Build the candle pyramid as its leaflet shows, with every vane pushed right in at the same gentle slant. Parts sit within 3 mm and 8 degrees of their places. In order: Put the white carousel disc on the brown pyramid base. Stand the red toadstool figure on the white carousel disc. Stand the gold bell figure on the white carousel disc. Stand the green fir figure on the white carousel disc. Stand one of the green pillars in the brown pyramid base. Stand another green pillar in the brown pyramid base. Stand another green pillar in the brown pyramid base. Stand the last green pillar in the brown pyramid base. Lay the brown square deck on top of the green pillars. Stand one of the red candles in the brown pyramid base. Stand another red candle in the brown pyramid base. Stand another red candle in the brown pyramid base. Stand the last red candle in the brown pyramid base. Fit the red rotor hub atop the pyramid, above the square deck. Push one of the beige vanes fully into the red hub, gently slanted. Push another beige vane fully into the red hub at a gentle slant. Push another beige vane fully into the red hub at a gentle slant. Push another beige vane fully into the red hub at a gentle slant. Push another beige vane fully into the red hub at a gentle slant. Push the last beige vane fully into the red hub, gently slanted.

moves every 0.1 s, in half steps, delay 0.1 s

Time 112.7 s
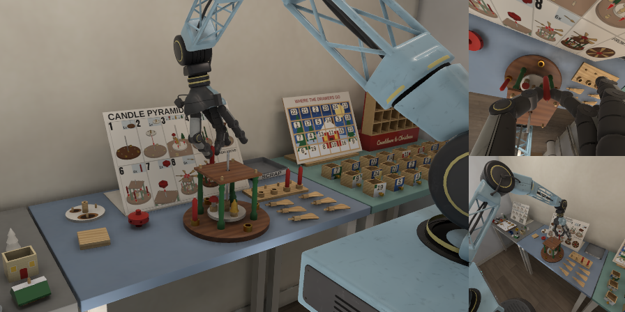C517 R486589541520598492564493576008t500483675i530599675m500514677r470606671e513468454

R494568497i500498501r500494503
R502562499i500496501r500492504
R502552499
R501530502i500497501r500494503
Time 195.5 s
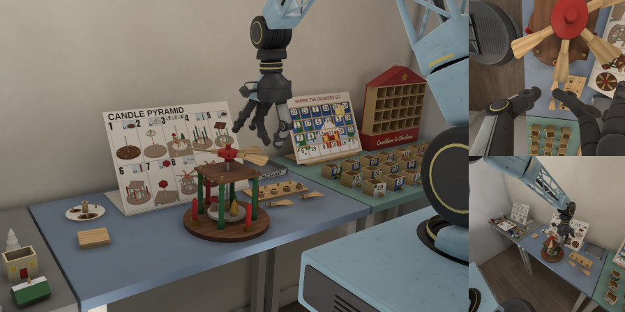C517 R528575534506600497449505586020t500477676i530625657m500521678r470623659e561438449

R531534528503588501500
R532536530503588501500
R533536532503590501500
R532534530503590501500
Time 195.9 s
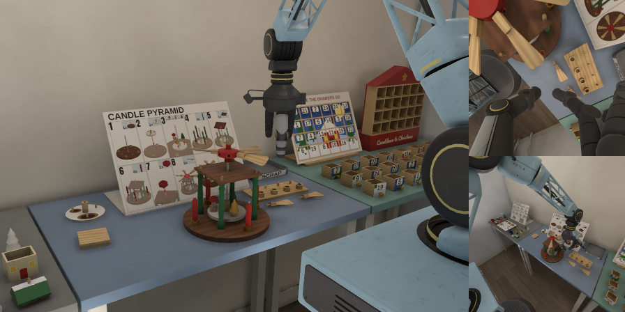C517 R536584541503600496523504597020t500477676i530625657m500521678r470622659e556444456

R532534530503588501500
R532534530504588500500
R532536530503590498500
R531534528502590499500
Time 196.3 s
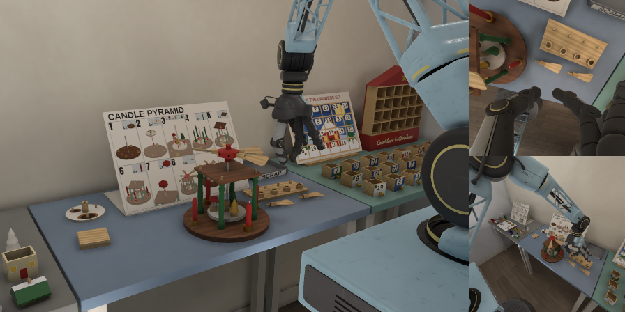C517 R542590547500600496573502568020t500477676i530625657m500521678r470622659e552448460

R532534530502588499500
R533534529503588498500
R532536530503590498500
R530536531503590498500
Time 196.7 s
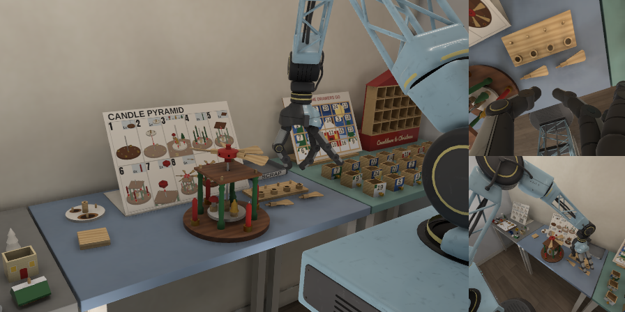C517 R549598553499600497600501507020t500477676i530625657m500521678r470622659e546455466

R530536531502588496500
R529536529501586497500
R530542527501582497500
R529552525501576497500
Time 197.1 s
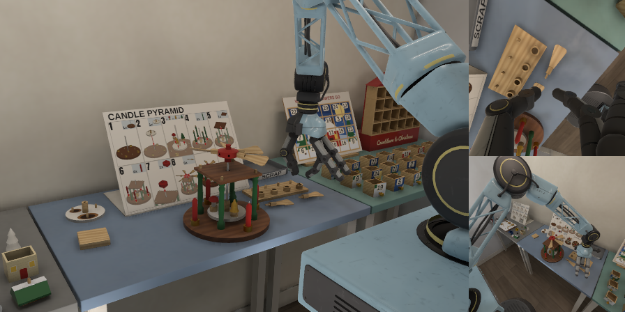C517 R556607561499600498578499438020t500477676i530625657m500521678r470622659e538467473

R518558519502558499500
R509558511502528499500
R505542501502508499500
R501520497
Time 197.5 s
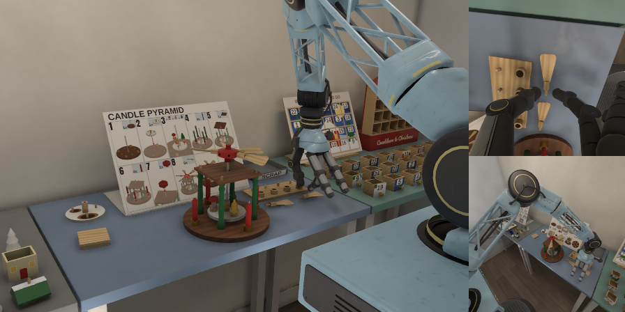C517 R559618564500600498559499419020t500477676i530625657m500521678r470622659e535475478

R499504498
hold
hold
R498514501500498500500
R498526501
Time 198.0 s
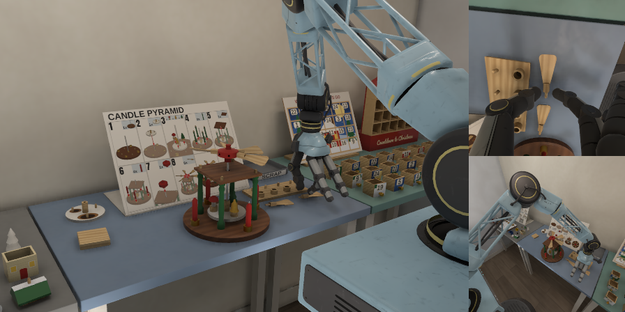C517 R559619563500600499559499419020t500477676i530625657m500521678r470622659e535477479

R500530500
R500522500
hold
R502506499
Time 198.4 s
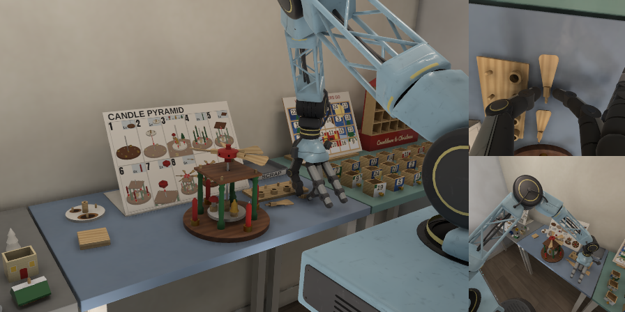C517 R559624564500600499559499419019t500478675i530625657m500521678r470622659e534479481

R502506499500500500500
Rt500498501
Rt500500501m500499500r500502498
Rt500503500m500496500
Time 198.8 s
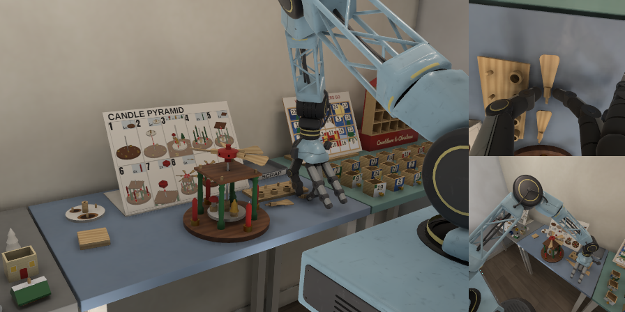C517 R559624564500600500559500419019t500478675i530625657m500521678r470622659e535479481

hold
Rt500504500m500496500r500503497
Rm500496500
Rt500504500m500496500
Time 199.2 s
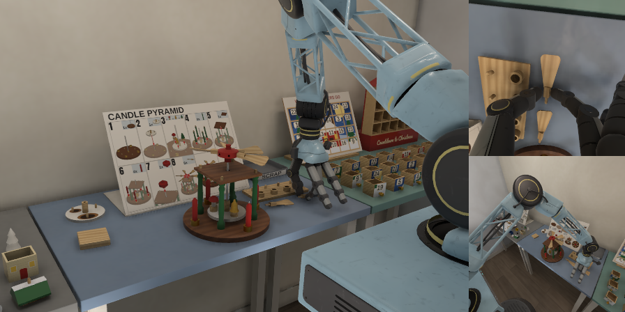C517 R558624564500600500559500419013t500480675i530625657m500517678r470621660e535479481

Rt500504500m500496500
Rt500504500m500495500
Rt500502499m500496498
Rt500507497i500497503m500489495r500500499
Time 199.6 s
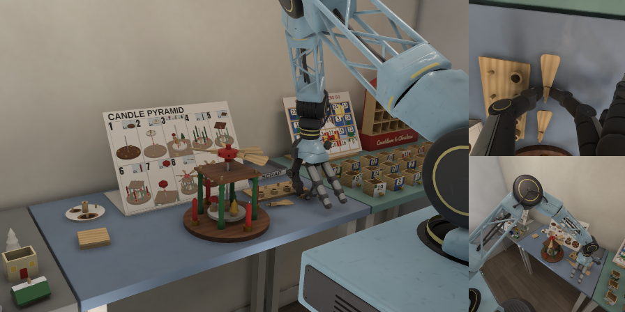C517 R558624564499600500559500419009t500481676i530625657m500514678r470621660e535479481

Rt500512495i500493506m500482492r500496503
Rt500513495i500492506m500482492r500494505
R503500498t500513495i500492506r500494504
R503478498i500492506r500496503
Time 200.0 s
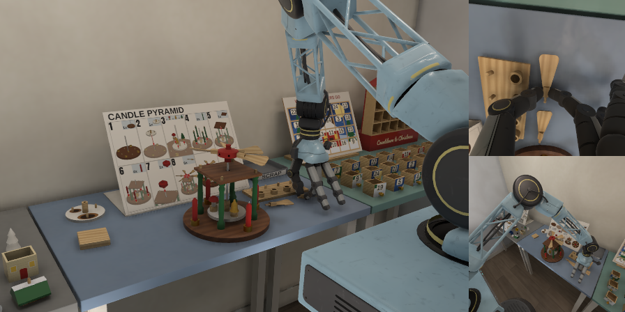C517 R559624564500600500559500419006t500482675i530616664m500512677r470613667e535479481

R501448497500498500500i500492505r500496502
R496410498500494500500i500492505r500495503
R493388495500486500500i500492505
R484378484500468500500i500492505r500494504
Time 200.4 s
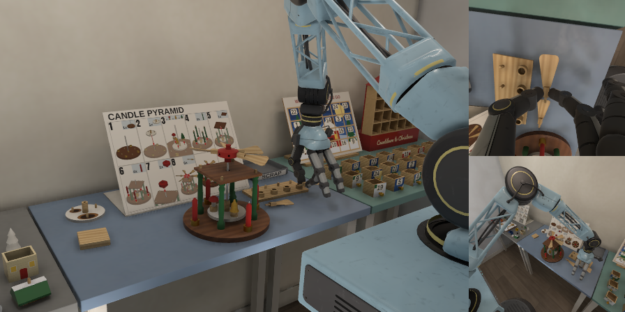C517 R558608563499600500563501423006t500482675i530607670m500512677r470607670e536469474

R475380473500448500500i500492505r500494503
R464400463501428502500
R457424458501414502500
R457448454501408502500i500498501r500496502
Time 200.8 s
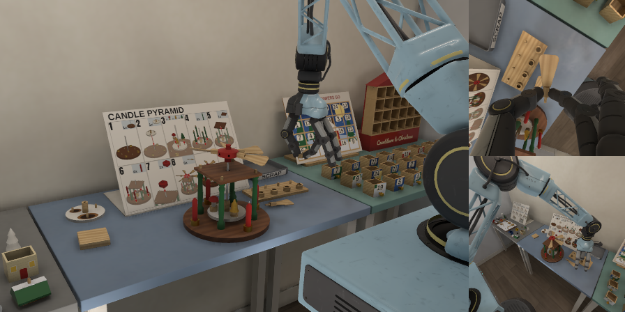C517 R552588557498600502589502455006t500482675i530599675m500512677r470601674e540456463

R455462455500408504500
R455468455500408504500r500495502
R455468455500408504500
R454470453498408504500
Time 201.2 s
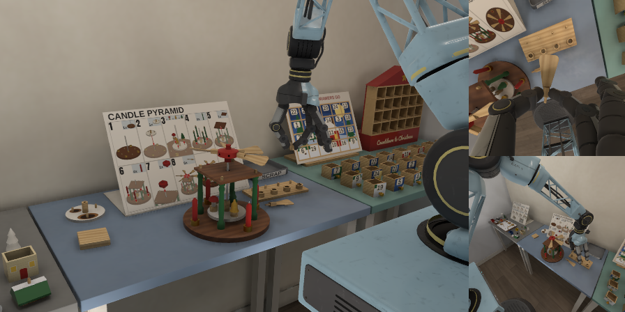C517 R541579546495600501595504531006t500482675i530598675m500512677r470596676e550443452

R456470456496408505500
R456470456496408505500
R455468455496408505500
R452468454496408505500
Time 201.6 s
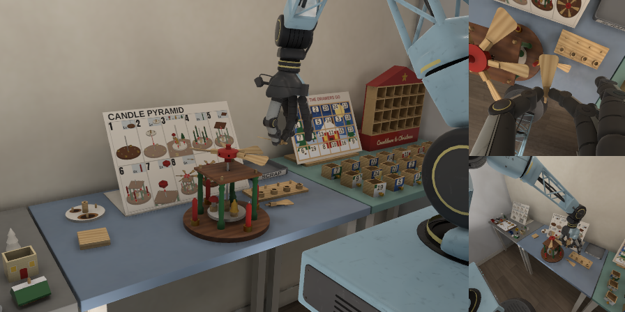C517 R533573537494600496560507580006t500482675i530598675m500512677r470595676e555439448

R453470456495408503500
R453470456495408503500
R453470456494408501500
R453468456494408501500
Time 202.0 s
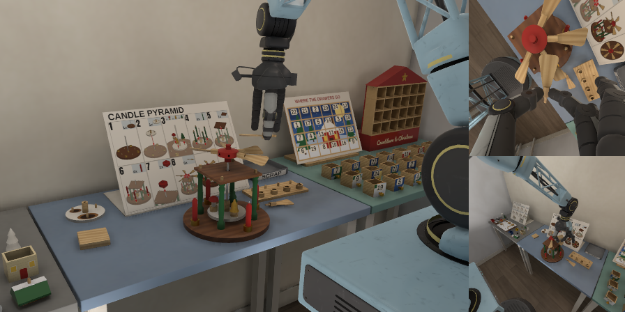C517 R523566527497599490494510599006t500482675i530598675m500512677r470595676e558436444

R452468454494408501500
R452470454495410499500
R452470454495410499500
R453472456495410499500
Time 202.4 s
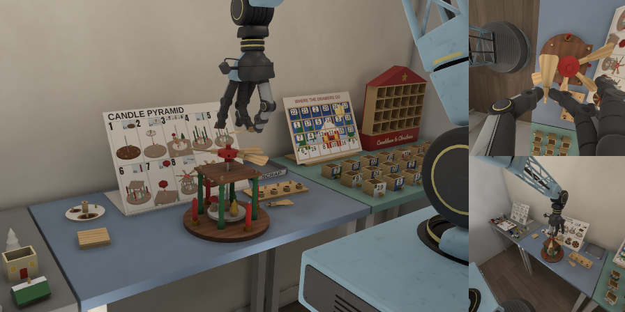C517 R513560517506599487432513572006t500482675i530598675m500512677r470595676e559434440

R456476456496412498500
R457490458496416498500
R460506459498424497500
R470534469498442497500
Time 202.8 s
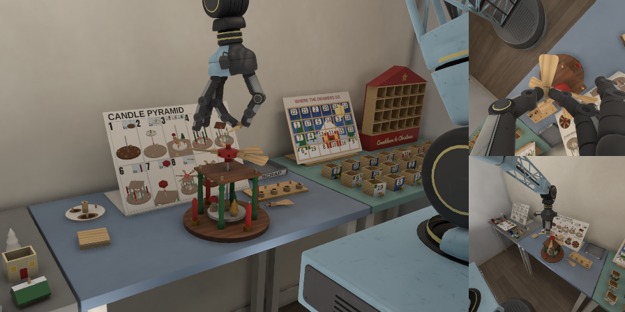C517 R503556508515599492403516516006t500482675i530598675m500512677r470595676e558433437

R479556480499460498500
R489570490500480500500
R495568496500494500500
R501562497
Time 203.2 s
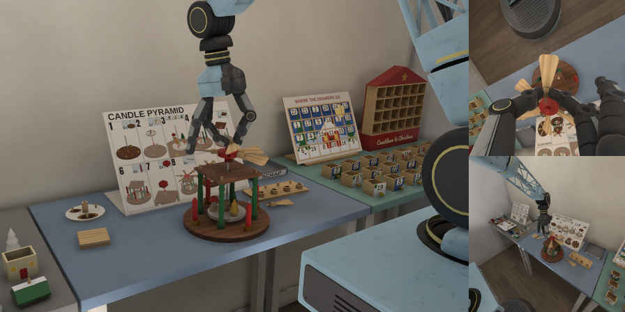C517 R500568504518598496402518491006t500482675i530598675m500512677r470595676e554435439

R501554502
R500530500
hold
hold
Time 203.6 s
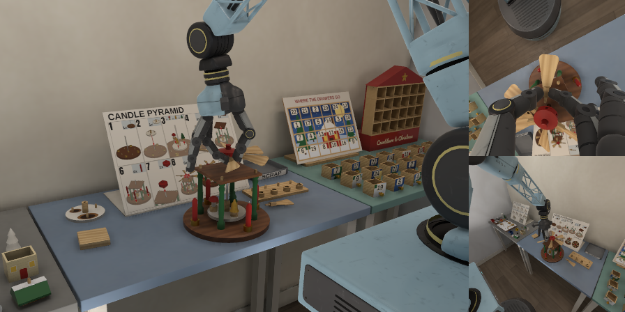C517 R499577505518598495402518491006t500482675i530598675m500512677r470595676e551438444

R502500499
R501502502
R499500505500498500500
R495498507498496501500
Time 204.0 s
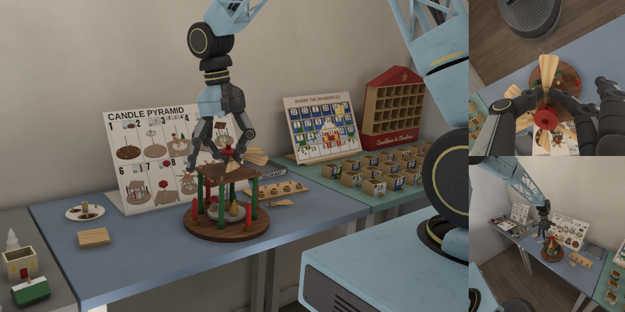C517 R500577505518598496402518491006t500482675i530598675m500512677r470595676e551438444

R496500505
R499500503
hold
hold
R500500507502500499500
